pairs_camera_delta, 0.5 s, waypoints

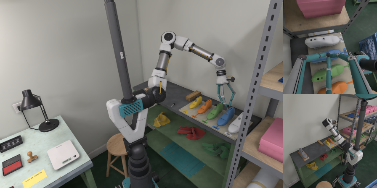R 566 76 1181, 18 98 7, -98 17 14, 8, tips 0 -20 200, 7 1 199, -3 -3 196. Base. Camera 813, -9 -87 -49

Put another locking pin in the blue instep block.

position x=+4 y=+10 z=+6 grip=-8 thumb thumb_x=+0 thumb_y=+12 thumb_z=-4 index index_x=-8 index_y=-10 index_z=-5 middle middle_x=+6 middle_y=-4 middle_z=-3 | base forward=+0 left=+0 turn_left=+0.0
